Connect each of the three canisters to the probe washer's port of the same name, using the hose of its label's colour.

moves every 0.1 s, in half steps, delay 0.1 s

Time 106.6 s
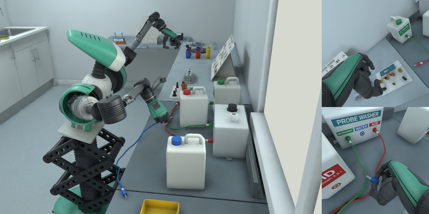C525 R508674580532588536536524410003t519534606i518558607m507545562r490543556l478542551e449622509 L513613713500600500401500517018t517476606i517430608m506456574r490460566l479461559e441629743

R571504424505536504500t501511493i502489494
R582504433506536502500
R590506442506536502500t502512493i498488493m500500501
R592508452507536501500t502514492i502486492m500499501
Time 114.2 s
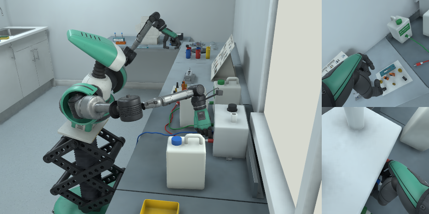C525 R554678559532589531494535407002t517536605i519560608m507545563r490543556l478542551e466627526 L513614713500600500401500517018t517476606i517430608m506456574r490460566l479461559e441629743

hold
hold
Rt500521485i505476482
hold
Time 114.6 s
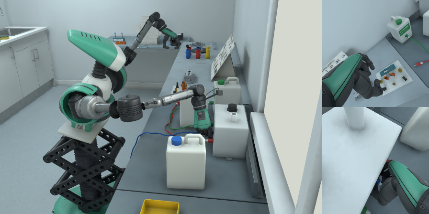C525 R554678559532589531494535407002t517536605i519560608m507545563r490543556l478542551e466627526 L513614713500600500401500517018t517476606i517430608m506457574r490460566l479461559e441629743

hold
hold
hold
hold
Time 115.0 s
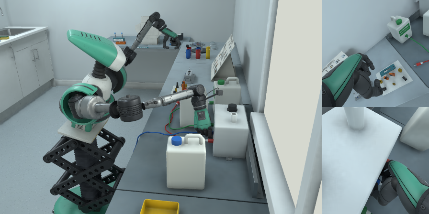C525 R554678559532589531494535407002t517536605i518560608m507545563r490543556l478542551e466627526 L513614713500600500401500517018t517476606i517430608m506456574r490460566l479461559e441629744

hold
hold
hold
hold
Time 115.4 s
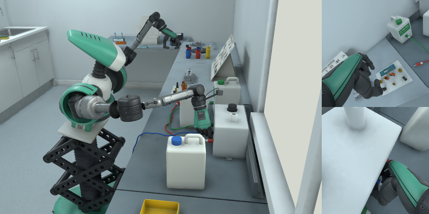C525 R554678559532589531494535407002t517536605i518560608m507545563r490543556l478542551e466627526 L513614713500600500401500517018t517476606i517430608m506457574r490460566l479461559e441629743

hold
hold
hold
hold
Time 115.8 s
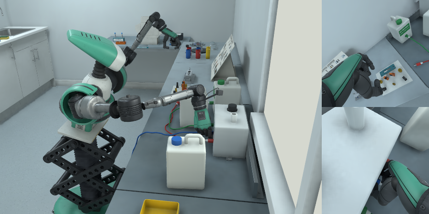C525 R554678559532589531494535407002t517536605i518560608m507545563r490543556l478542551e466627526 L513614713500600500401500517018t517476606i517430608m506457574r490460566l479461559e441629743

hold
hold
hold
Rt499521486
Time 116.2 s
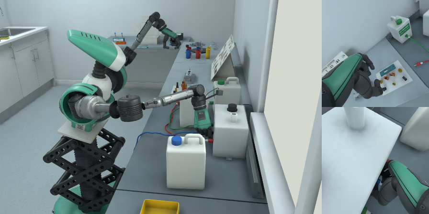C525 R554678559532589531494535407002t517536605i518560608m507545563r490543556l478542551e466627526 L513614713500600500401500517018t517476606i517430608m506456574r490460566l479461559e441629743

hold
R494496501
hold
hold
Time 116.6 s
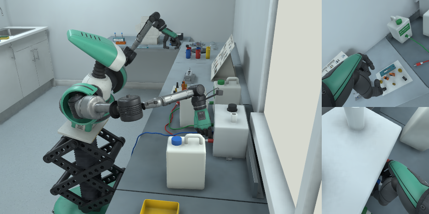C525 R554677559532589531493535407002t516536605i518560608m507545563r490543556l478542551e466627526 L513614713500600500401500517018t517476606i517430608m506457574r490460566l479461559e441629743

hold
hold
hold
hold
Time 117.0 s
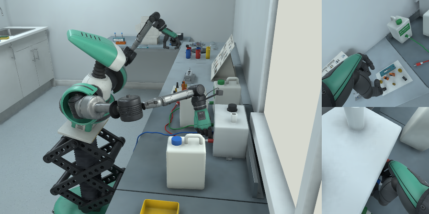C525 R554677559532589531493535407002t516536605i518560608m507545563r490543556l478542551e466627526 L513614713500600500401500517018t517476606i517430608m506456574r490460566l479461559e441629743

hold
hold
hold
hold
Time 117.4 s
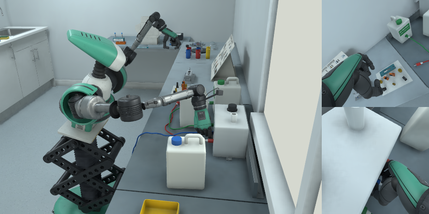C525 R554677559532589531493535407002t516536605i518560608m507545563r490543556l478542551e466627526 L513614713500600500401500517018t517476606i517430608m506457574r490460566l479461559e441629743

hold
hold
hold
hold
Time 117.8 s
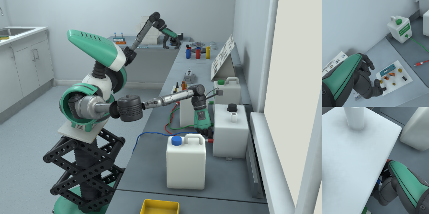C525 R554677559532589531493535407002t516536605i518560608m507545563r490543556l478542551e466627526 L513614713500600500401500517018t517476606i517430608m506456574r490460566l479461559e441629743

hold
hold
hold
hold
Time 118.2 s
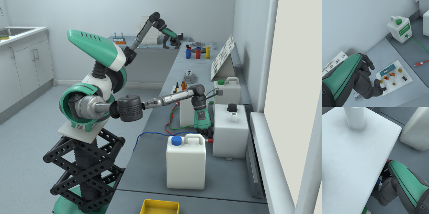C525 R554677559532589531493535407002t516536605i518560608m507545563r490543556l478542551e466627526 L513614713500600500401500517018t517476606i517430608m506457574r490460566l479461559e441629743

hold
hold
hold
hold
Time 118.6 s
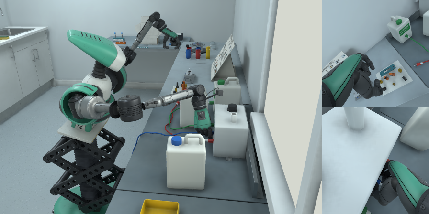C525 R554677559532589531493535407002t516536605i518560608m507545563r490543556l478542551e466627526 L513614713500600500401500517018t517476606i517430608m506457574r490460566l479461559e441629743

hold
hold
hold
hold
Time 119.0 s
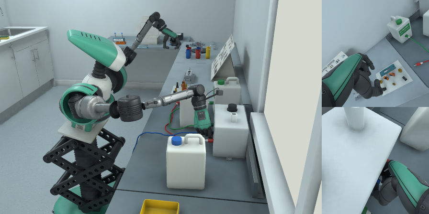C525 R554677559532589531493535407002t516536605i518560608m507545563r490543556l478542551e466627526 L513614713500600500401500517018t517476606i517430608m506456574r490460566l479461559e441629743

R496496499t499514492i503482489
R497494500t500504498i501495498
Rt500499500i499500500
Ri499501500
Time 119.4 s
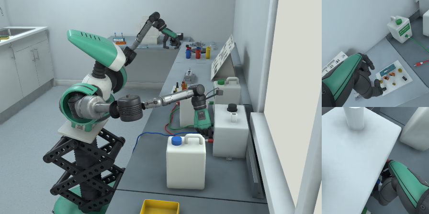C525 R554677559532589531493535407004t516534606i518561609m507545563r490543556l478542551e466627526 L513613713500600500401500517018t517476606i517430608m506456574r490460566l479461559e441629743

R498496499t500498499i500501499
R496494499t499498499i500501499
R484480497498494499500t500493501i500505499m500499503r500499502l500499501
R470466496496486499500t500490502i499509499m500499507r500500504l501497503
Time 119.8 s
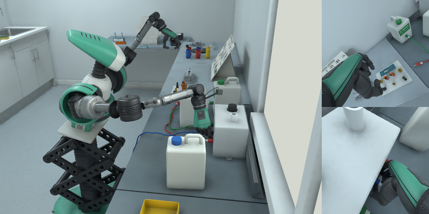C525 R552674559532589532497534406010t515529606i518565608m507544564r490542557l478541551e465626525 L513614713500600500401500517018t517476606i517430608m506456574r490460566l479461559e441629743

R446458502494480498500t501492502i499508499m500498507r500499503l500498505
R426458514494478498500t501496500i499504499m500499507r500498506
R412468531494476498500i499500500m500500505l500500502
R405480543494474498500i500499500r500500503l501500502
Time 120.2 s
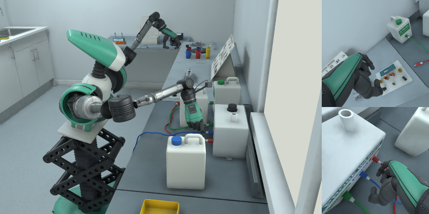C525 R537667563529590533513530405019t517523606i517571607m507543573r490540563l478539556e457623516 L513613713500600500401500517018t517476606i517430608m506456574r490460566l479461559e441629743

R403490552495474496500r500500502e463486467
R403496557495476496500m500500501r500500502l500500502
R405502564495476496500l500500502
R410504568497476497500r500500502
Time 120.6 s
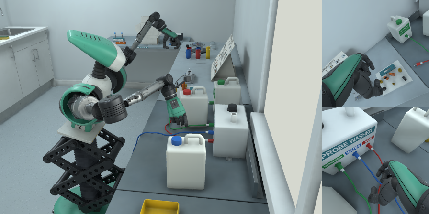C525 R519667573527590534528526408019t517523606i517570607m507543574r490541565l479539558e451621511 L513613713500600500401500517018t517476606i517430608m506457574r490460566l479461559e441629743

R415506575497474497500l500500502
R421506580495474496500
R430508590495476496500e529480534
R442508598497476497500e540478552
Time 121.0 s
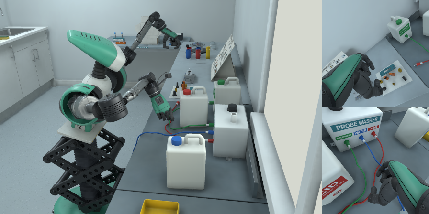C525 R503668590524591535544522413019t517523606i517570607m507543574r490541566l478539560e454618514 L513613713500600500401500517018t517476606i517430608m506457574r490460566l479461559e441629743

R457508605497474497500e547478562
R472508609497474495500
R489506610498476493500
R501506612499476494500
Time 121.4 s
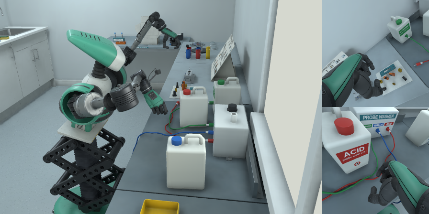C525 R496670614520591537561518423019t517523606i517570607m507543574r490541566l478539560e464614530 L513613713500600500401500517018t517476606i517430608m506457574r490460566l479461559e441629743

R512506611499474494500
R519506609499474494500
R526508607499476494500
R531508606498476493500
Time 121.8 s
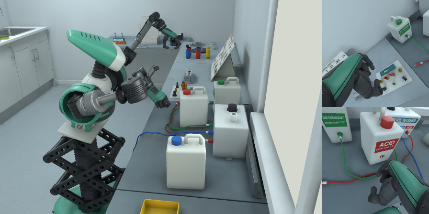C525 R500672635517591539573515433019t517523606i517570607m507543574r490541566l478539560e472615549 L513613713500600501401500517018t517476606i517430608m506456574r490460566l479461559e441629743

R537510606499476492500
R541512604501476493500e516526575
R545518599501476493500e519556571
R547524594502476491500e517568564
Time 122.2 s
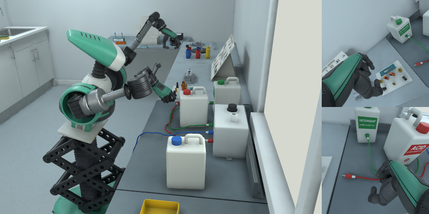C525 R507674657514590540584510447019t517523606i517570607m507543574r490541566l478539560e475620566 L513613713500600501401500517018t517476606i517430608m506456574r490460566l479461559e441629743

R547532578502476491500e512564549
R544534560502476491500e507558532
R535534536501480493500e506550515
R524530518502484494500e504542501
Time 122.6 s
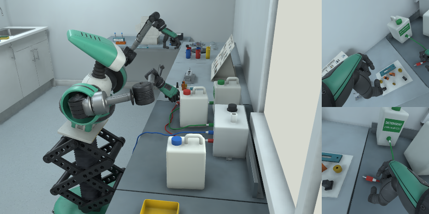C525 R515681670511590543592507462019t517523606i517570607m507543574r490541566l478539560e477632574 L513613713500600500401500517018t517476606i517430608m506456574r490460566l479461559e441629743

R515520504e503524497
Re501510496
hold
R500498500
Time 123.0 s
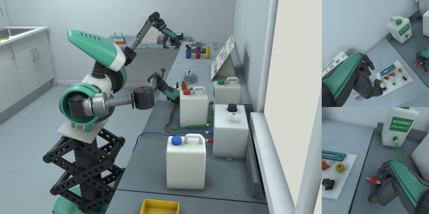C525 R517684671511589544594506466019t517523606i517570607m507543574r490541566l478539560e478636573 L513613713500600500401500517018t517476606i517430608m506456574r490460566l479461559e441629743

R502502501t500503500i500497500
R507514504t501505500i501495500
R513528503498498499500e501526506
R514530501i501495500e500536503
R510524498i500495500e501532498
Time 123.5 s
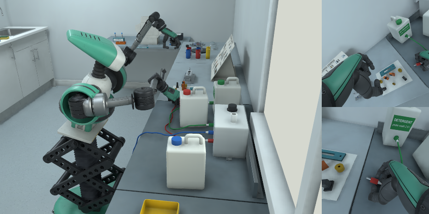C525 R519687672511589544594505466012t517528606i518566607m507543574r490541566l478539560e478640574 L513613713500600500401500517018t517476606i517430608m506457574r490460566l479461559e441629743

R505512497t500501500i500495500
R503506497t500502500i500495500
Rt500504500i501496500
Rt500503500i500498500
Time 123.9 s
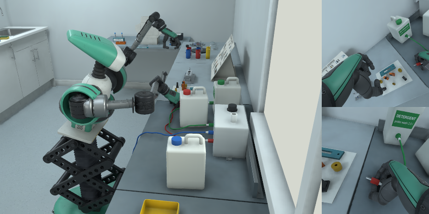C525 R520689671511589544594505466007t518529606i518560607m507543573r490541566l478539560e478642574 L513613713500600500401500517018t517476606i517430608m506456574r490460566l479461559e441629743

Rt501509496i502492496m500500499r500500498l501500499
Rt502518490i503484490m500500497r500500497l501500497
R499498502t503525485i505478484
R499492502i504480486m500500497r500500497l501500497
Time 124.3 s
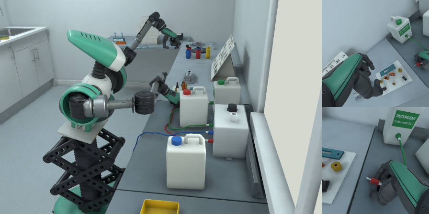C525 R520690671511589544594505466003t518532606i519557606m507543571r490541564l479539558e478642574 L513613713500600500401500517018t517476606i517430608m506456574r490460566l479461559e441629743

R500480500i504480488m500500497r500500497l501500497
R498470499t502519490i503483491m500500497
R498460499t502515492i503486493m500500497r500500497l500500498
R500458500t501511494i502489495m500500497l500500498e499474502
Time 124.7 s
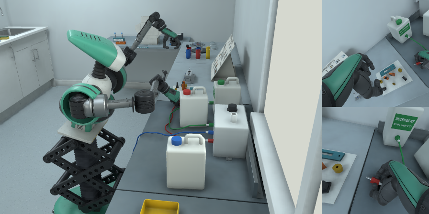C525 R520685671511589544594505466003t518533606i519558607m507543568r491540561l480539555e478639574 L513613713500600500401500517018t517476606i517430608m506456574r490460566l479461559e441629743

R500464500m500500497r499500497l500500498e499474502
R499474502m500500497l500501498
R499486502m500501498r500501498
R500494500
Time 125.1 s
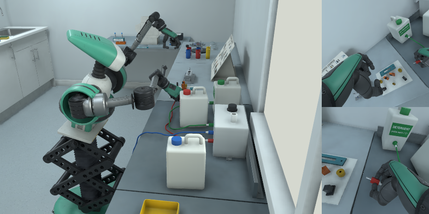C525 R520679672511589544594505466003t517533607i518558607m507544564r490540558l479540552e477636574 L513613713500600500401500517018t517476606i517430608m506456574r490460566l479461559e441629743

hold
Rm500501499r499501499l500501499
R498498499502502501500
R495486496502510507500
R489474494503518513500r500501499l500501500
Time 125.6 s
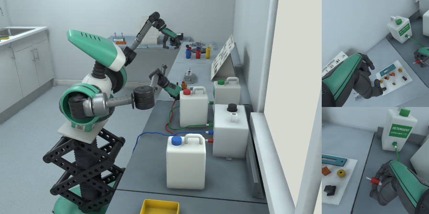C525 R520678671511589544594506465004t517533607i518558607m507545563r490542557l478541551e477635574 L513613713500600500401500517018t517476606i517430608m506456574r490460566l479461559e441629743

R476466488503524515500e496474507
R464468478504528517500e495460496 L500500497500502500500
R453476466506530518500t502513493i502488494e494450482 L505504478500510500500
R448484457507530519500t502515491i503485492e496458471 L511510455500518503500
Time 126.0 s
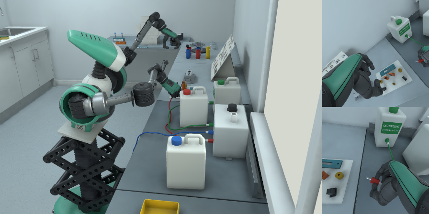C525 R514672668509589545585517450004t517533607i518558607m507545562r490542556l478542551e477628574 L513614712500600500402500518018t517476606i517430608m506456574r490460566l479461559e441629743

R448490449510530519500t503518489i504483490e496462461 L519518430502526504500
R454494446510530519500t503520487i504481488e497474456 L523526413502530504500
R459496440512530517500t504522485i505480487 L525530401500532503500
R464498437513530519500t504525483i505478485 L524532395500534503500
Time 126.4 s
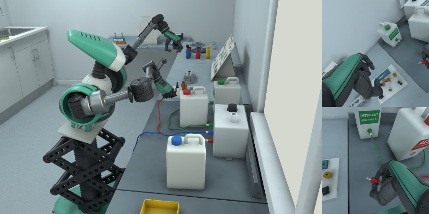C525 R504670658508586550569531434003t518533606i518558607m507545562r490542556l478542551e476623565 L517618697498600502407497536018t517476606i517430608m506457574r490460566l479461559e445624741

R468500432514532517500 L527534392502534504500
R475502430514532514500t503524484 L531532391502532504500
R479504428514530514500 L534528390500532503500
R483506426517530514500 L536522390500534503500e551458457
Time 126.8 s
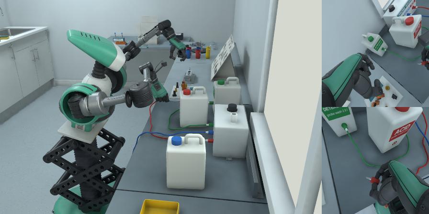C525 R498670644512582556549544425003t518534606i518558607m507545562r490542556l478542551e475626551 L523625675495600504418493557018t517476606i517430608m506457574r490460566l479461559e452614735

R487506427518530512500 L538520391502534501500e559460448
R490508427518530510500 L541518391502532501500e564462439
R495510428516530508500t503522485i505479486r500501499 L542518392502532501500
R497512428518532507500t502518488i504482489m500500499l500500499 L542520392502532501500
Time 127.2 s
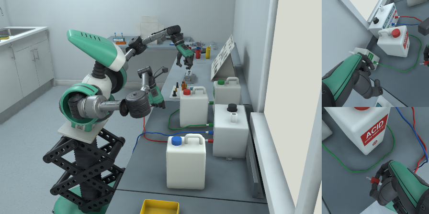C525 R496672628520574564526559424003t518534606i518558607m507545562r490543556l478542551e471631534 L532629651494600508436490576018t517476606i517430608m506457574r490460566l479461559e465606723

R506516430518532507500t502514491i503486492m500501498r500501498l500501498 L544528394502534501500
R514518433519530505500t501510494i502489495l500501499 L541532397502534501500
R522520445520530504500m499500500 L537536411502532501500
R525520461519530502500m500499501r500500501l501499501 L529540430503532500500
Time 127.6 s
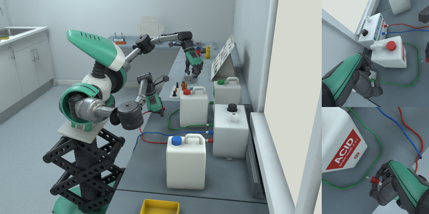C525 R498674616530567568509569428004t518533607i518558607m507546561r490543554l478543550e463637520 L539635632494599511453488588018t517476606i517430608m506457574r490460566l479461559e478604706

R522518479517526501500 L519540456503528500500
R520512491513520500500 L509534476503522500500
R511506499 L504520493
R504502501501504498500 L498508499500504500500
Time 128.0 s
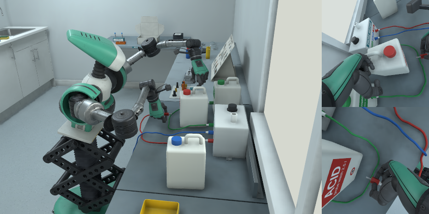C525 R503677612541560569497576436004t518533607i518558608m507545562r490543556l478542550e461641517 L543642624496599514470485594018t517476606i517430608m506457574r490460566l479461559e483607699

L499500502
hold
R501498498
R510498498502498501500 L497504500
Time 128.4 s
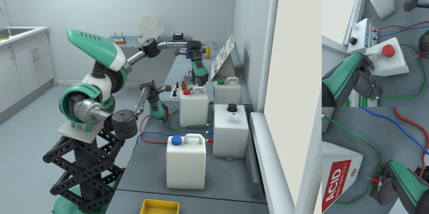C525 R504678612542559569497577436004t518533607i518558608m507545562r490543556l478542551e461641517 L543643624496599514471486595018t517476606i517430608m506457574r490460566l479461559e483607699

R518496497502494501500 L496510502
R524496496500492503500 L496512502500498500500
R527496496500492503500 L496514502
R527498496500492503500 L497514500
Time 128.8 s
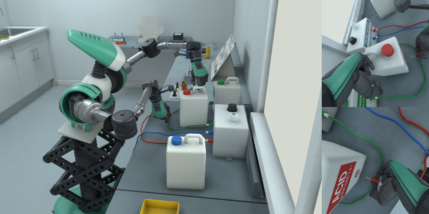C525 R507677612538560570498577436004t518533607i518558608m507545562r490543556l478542551e461641517 L542645624496599513470486594018t517476606i517430608m506457574r490460566l479461559e482607701

R525498498499494502500 L497514500500498500500
R523498498500496500500 L497512500
R517498498 L497514500
R513500497500500500500 L497516500
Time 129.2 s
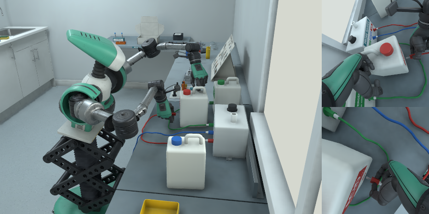C525 R512677611535560572500577436004t518533607i518558608m507545562r490543556l478542551e462641518 L542646624496599512468487594018t517476606i517431606m506457574r490460566l479461559e482608702

R511498499 L497518500i500498502
R510500500 L497518500503500503500
R510500500 L497520500i499498503
L497520500504500501500i499497504
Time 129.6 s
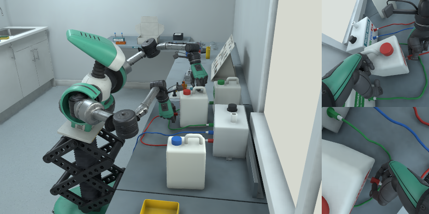C525 R514677611535560572500577436004t517533606i518558608m507545562r490543556l478542551e462641519 L542646624496599511468489594018t517476606i517431605m506457574r490460566l479461559e482608702

Rt502514492i503486493m500500501 Li499497505
Rt503516490i504484491
Rt503519488i504482489 Li499496505
R506498499t504522485i505479486 Li499495505
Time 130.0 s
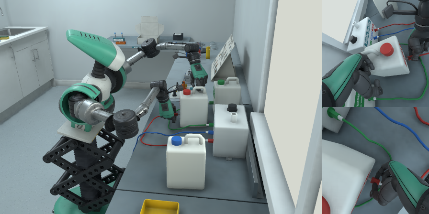C525 R514677611535560572500577436003t517533606i518558607m507545563r490543556l478542551e462641519 L542646624497599510467489594017t517476606i517432606m506457574r490460566l479461559e482608703

R510498500500502503500t504524483i505477484
R516498500501504506500t504524484 L499518502i499495505
R520498501501508508500 Li499494505
R522498502500510513500 Li499494505
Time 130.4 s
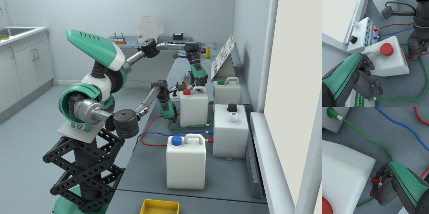C525 R516677611535561571497577436002t517534606i519559607m507545563r490543556l478542551e463641520 L542646624497599511467489594018t517476606i517431607m506457574r490460566l479461559e482608703

R523498501500512513500
R523498501501512511500
R526498500502510510500
R528498500501508508500 Li499494504
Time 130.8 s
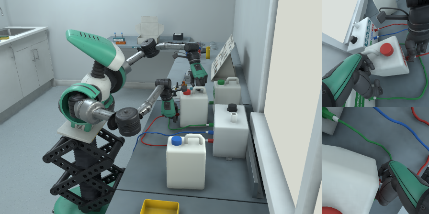C525 R518677611535564569484576437002t514536605i518559608m507545563r490543556l478542551e465641523 L542646624497599511467489594018t517476606i517430608m506457574r490460566l479461559e482608703

R526500500499506507500
R524500499501504506500
Rt507521486i505476483
hold
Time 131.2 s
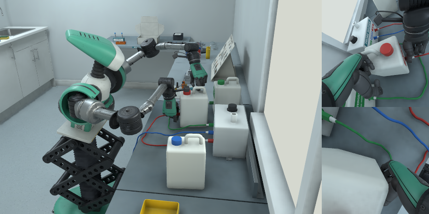C525 R518677612534565568479575438001t513536604i518559608m507545563r490543556l478542551e466641525 L542646624497599511467489594018t517476606i517430608m506457574r490460566l479461559e482608703

R523500498500502500500
hold
hold
R513500497500492490500
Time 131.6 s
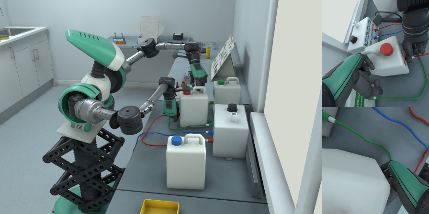C525 R519677612534566567478575438001t512537604i518559608m507545563r490543556l478542551e467641525 L542646624497599511467489594018t517476606i517430608m506457574r490460566l479461559e482608703

R505500497500484482500e488494480
R501500496498482480500
R498500496498484483500
R497500497500488487500 Li499493504
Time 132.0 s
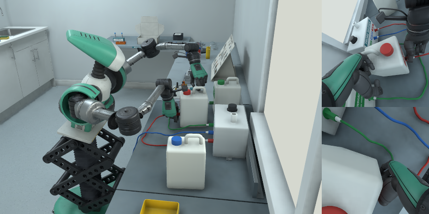C525 R518677612535562570492577436001t516536605i519559608m507545563r490543556l478542551e464640521 L542646624497599511467489594018t517476606i517431608m506457574r490460566l479461559e482608703

R497500497499492492500
R497498497
hold
Li499492504
